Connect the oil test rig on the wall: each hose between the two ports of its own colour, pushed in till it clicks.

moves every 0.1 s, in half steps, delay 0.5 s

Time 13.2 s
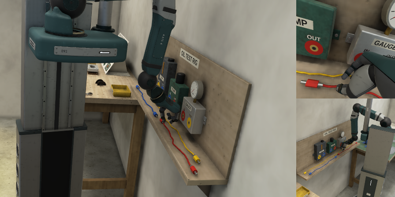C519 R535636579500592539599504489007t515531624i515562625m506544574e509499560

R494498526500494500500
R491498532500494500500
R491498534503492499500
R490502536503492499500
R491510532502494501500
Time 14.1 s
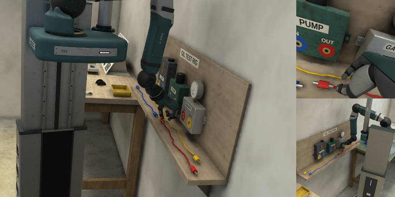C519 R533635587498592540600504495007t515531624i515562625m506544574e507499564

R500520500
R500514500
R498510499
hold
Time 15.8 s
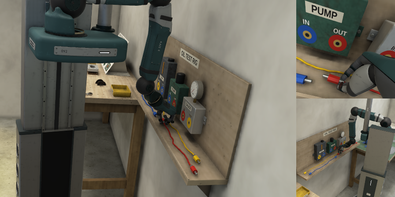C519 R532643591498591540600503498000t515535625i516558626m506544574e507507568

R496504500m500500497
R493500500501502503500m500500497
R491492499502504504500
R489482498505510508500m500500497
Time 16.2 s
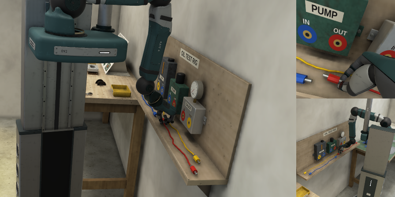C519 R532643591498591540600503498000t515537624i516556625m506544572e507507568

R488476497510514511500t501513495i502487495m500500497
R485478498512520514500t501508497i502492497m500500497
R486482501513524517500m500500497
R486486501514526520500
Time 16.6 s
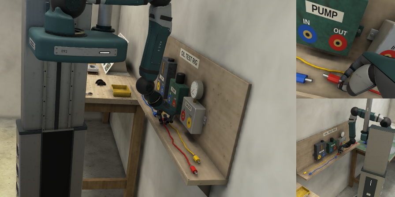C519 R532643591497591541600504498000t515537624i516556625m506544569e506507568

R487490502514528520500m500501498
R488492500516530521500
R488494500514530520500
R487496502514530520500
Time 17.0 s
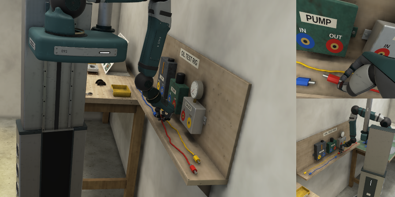C519 R529639591495588547599512488000t515536624i516556625m506544565e505503568

R487496502514530520500
R489494503512532519500
R491490504512532519500
R490490506511532521500
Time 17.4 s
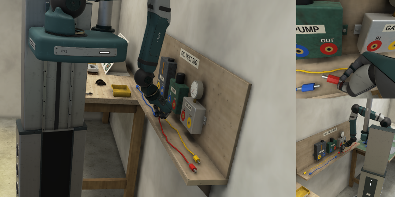C519 R526636592493582557591528470000t515536624i517556625m506545563e504499569

R490488506509530520500
R492488505509530520500
R494486506508532518500
R494484506508534518500
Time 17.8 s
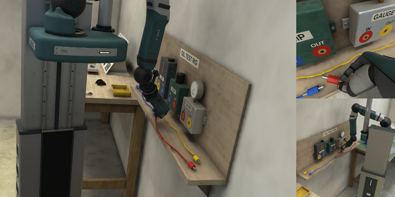C519 R524635593496575566578544455000t515536624i517556625m506545563e503497570

R495482509508534518500
R495482509505534519500
R498482508503532518500
R501482510503534518500
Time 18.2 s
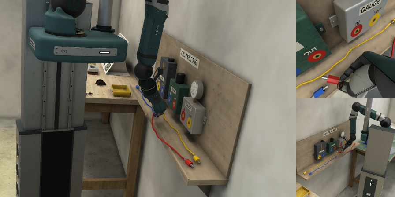C519 R522632594502569572558558443000t515536624i517556625m506545563e501493571

R503484511504534516500
R505488508502528513500
R506490506500522512500
R506494506499516509500
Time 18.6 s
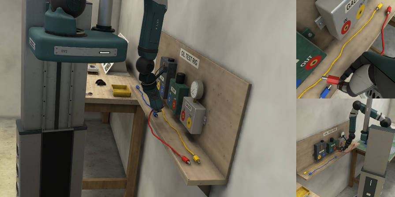C519 R522629596511566574534568434000t515536624i517556625m506545563e497488572

R505498503500510504500
R503498502
R500500500500502500500
R500500500
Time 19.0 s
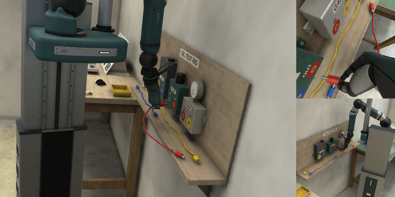C519 R523626597521566572509572431000t515536624i517556625m506545563e495483573

hold
hold
R500500500500502500500
R502500501501504503500
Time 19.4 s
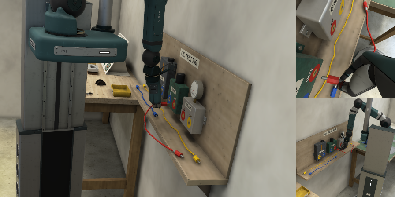C519 R524625598524567570500572430000t515536624i517556625m506545563e494483573

R504500500501508503500
R508498502501510503500
R511498502501510503500
R511500502501508503500
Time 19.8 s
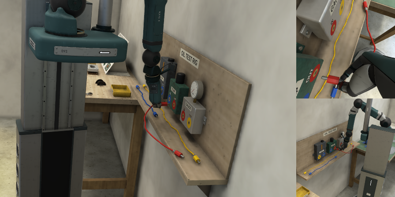C519 R524625598524567570500572431000t515536624i517556625m506545563e494483573

R511500502
R510500503500502500500
R508500502500502500500
R506500501
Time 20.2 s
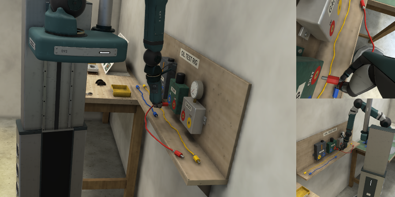C519 R525625599527568569495572431000t515536624i517556625m506545563e494483573

R506500501
R506500501
R506498501
R506498501
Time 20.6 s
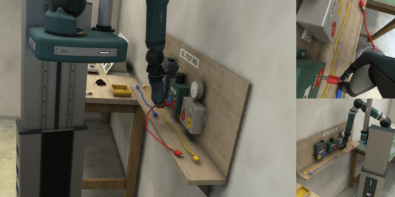C519 R528625599529568568492572431000t515536624i517556625m506545563e495483573

hold
Rt502510498i501490497
Rt502512497i501488496
Rt502514496i501486495
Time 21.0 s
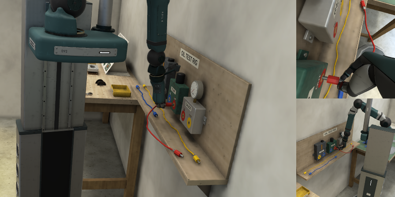C519 R529625599529568568491572431000t515536624i517556625m506545563e495483572

Rt503515495i502484494
R502500501
R507498504t503516494i503483493
R511496504t504518493i504481492
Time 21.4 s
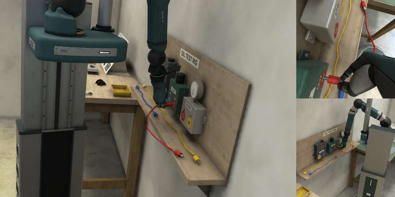C519 R529625599529568568491572431000t514537624i517557626m506545563e495483572

R515494506t504519493i504480492
R518494509
R522494513
R529492517
R535490519
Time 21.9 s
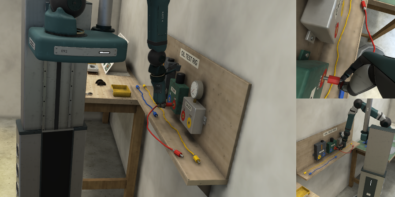C519 R530625600529568568491572431000t513538624i516557626m506545563e495483572

R541490522
R546488525
R548488529t502513495i491486494
R548488529t502508497i490490496m500499501
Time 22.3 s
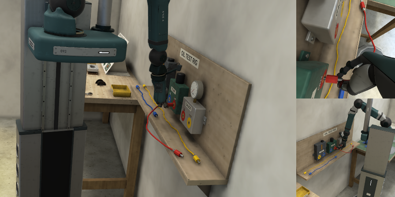C519 R530624599528569567490571430000t516539624i528555626m506545563e495483572

R544492528t502503499i492491497m500499503
Ri500487496m500499504
R522498513
Rt505501500i503483495m500500503
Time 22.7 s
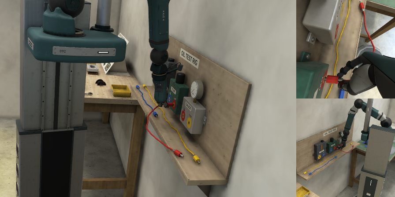C519 R530624599528570566488570430000t514540624i528556626m506545563e495483572

Rt505502500i503482495
R519500511m500500501
R506506501t504498501i502486496m500500502
R492514490t504492502i501493498m500499503
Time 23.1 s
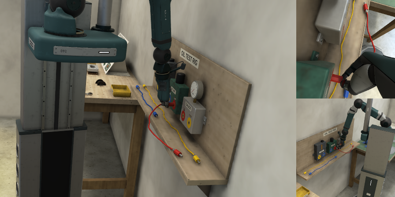C519 R534623602528569566490571430000t511544622i515564627m507544565e495483572

R489512487501498498500t503488502i500499498m500500505
R490502485498496499500t503490501i500502499m500500505
R492494479498492499500t502493501i500504500m500500502
R489490463497490498500t501497500m500500501
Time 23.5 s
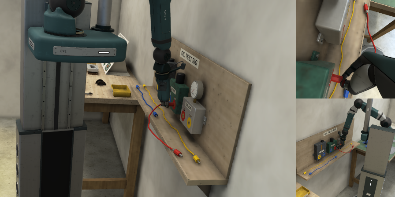C519 R534623601528569567490571430000t511545622i515564627m507544568e495483572

R484488441496490500500t500500501
R480486420493490500500t500501500
R475486401492492502500
R471488385492492502500
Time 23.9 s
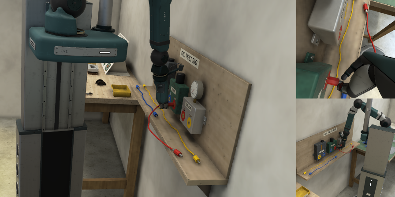C519 R532624599528568567492572431004t515533624i516560625m507543573e496483571

R470490378491496504500
R470492378492498505500
R470494378491502507500
R469494377493504508500
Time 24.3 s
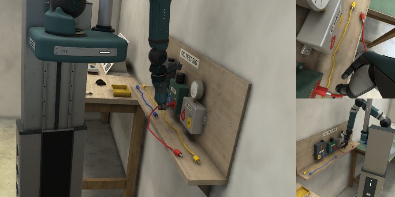C519 R529622588524570567498569428007t515531625i516562625m507543574e497479565

R470496375493508508500
R469496377496508507500
R466496377497508505500
R461496377496508502500
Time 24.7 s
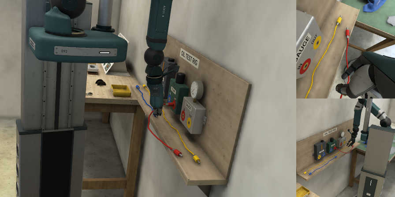C519 R522620563520575563499565424007t516531624i516562625m507543574e500474550

R457494377496508500500
R454494377496508500500
R452494381495506497500
R449492382491502495500
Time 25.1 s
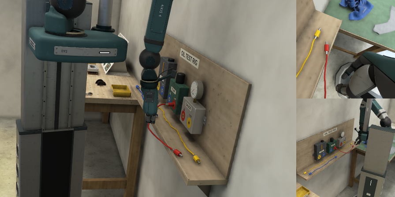C519 R515619537518578559492561421007t516531624i516562625m507543574e502472529

R444492383490500494500
R441492384487498495500
R439492384482494494500
R436490385479490497500
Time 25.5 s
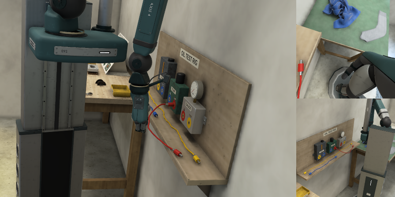C519 R506617512521580556487559420007t516531624i516562625m507543574e497470506

R432488387476488497500
R432488392474484501500
R435488398472482504500
R439490408471480506500
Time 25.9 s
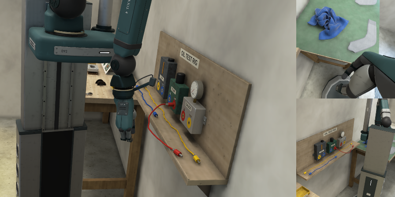C519 R495616488524583550489553416007t516531624i516562625m507543574e484469486

R446492426474482508500
R457494444480486507500
R468494460485490505500
R479496473491494504500
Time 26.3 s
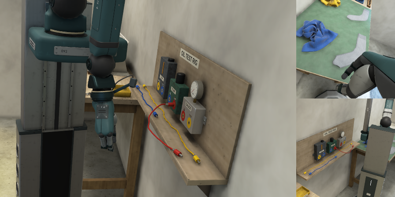C519 R482614465521590538498539408007t516531624i516562625m507543574e467468473

R489498487493496503500
R496500495497498501500
hold
hold
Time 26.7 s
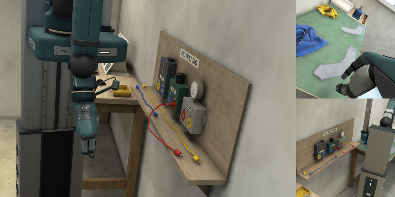C519 R471612449513596524509523403007t516531624i516562625m507543574e456467468

hold
hold
B500500505
B500500514
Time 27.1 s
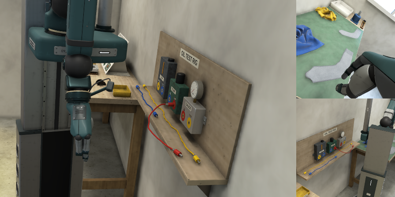C519 R468612445510598519512518402007t516531624i516562625m507543574e454467467

B500500526
B500500536
B500500546
B500500554
R501500503 B500500562
B500500568
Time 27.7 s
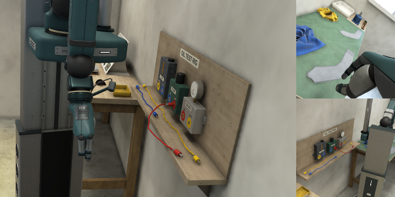C519 R470612446510598520514518403007t516531624i516562625m507543574e455467467

B500500573
B500500577
B500500580
B500500582
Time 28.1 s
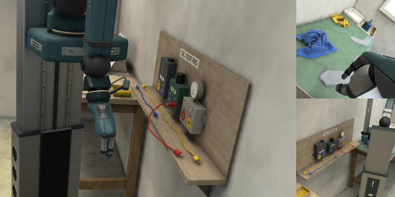C519 R484612454507598521528518406007t516531624i516562625m507543574e465467471

B500500582
B500500580
B500500577
B500500573
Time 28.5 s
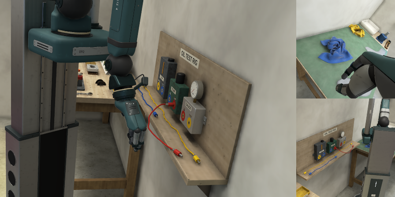C519 R502612469502598522548518414007t516531624i516562625m507543574e479467481

B500500568
B500500560
B500500552
R501500498 B500500544
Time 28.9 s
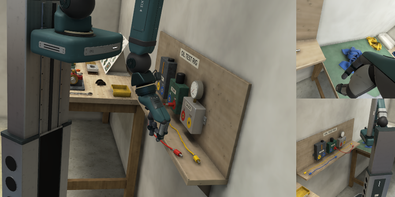C519 R517612489497598522567518428007t516531624i516562625m507543574e492467496

B500500534
B500500523
B500500513
R499500497 B498500507
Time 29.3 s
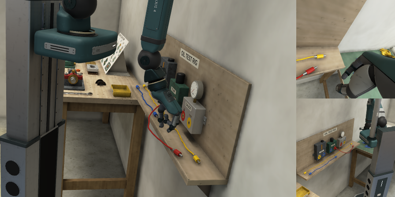C519 R525612508493598521580518442007t516531624i516562625m507543574e500467510

B492500510
B484500521
R496498502 B474499535
R495498504 B466499547
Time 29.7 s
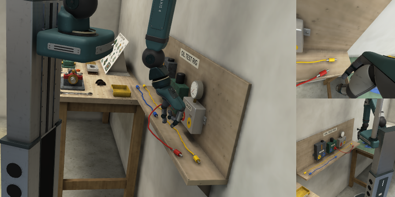C519 R528612517491598520585518450007t516531624i516562625m507543574e503468518

B458498556
R497498501 B452497565
B447497572
R497498501 B445496574
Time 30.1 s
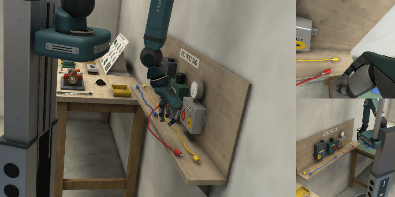C519 R525612522490598520587518454007t516531624i516562625m507543574e501468521

B443496577
B442496578
B444496574
B447496572
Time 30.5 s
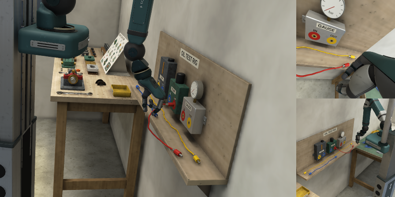C519 R508612542486598517594518470007t516531624i516562625m507543574e486467536

B451497565
B456497557
B464498548
B472498537
